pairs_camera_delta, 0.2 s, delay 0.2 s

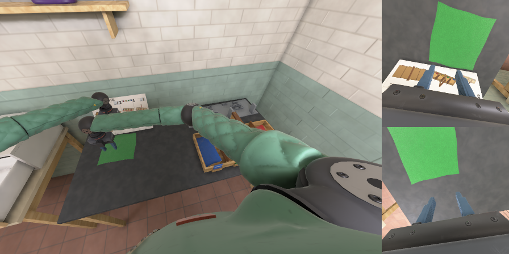R -490 129 772, -1 66 75, 98 -16 15, 50. L -535 -24 907, -1 67 75, -98 16 -15, 50. Base. Head -20 48. Camera 864, 1 -66 -75

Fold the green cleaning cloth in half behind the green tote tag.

R: position x=-22 y=+25 z=+46 rotation rx=-0.1 ry=+0.4 rz=+0.3 | L: position x=-21 y=+25 z=+46 rotation rx=+0.7 ry=+0.1 rz=+0.6 | base forward=+0 left=+0 turn_left=+0.0
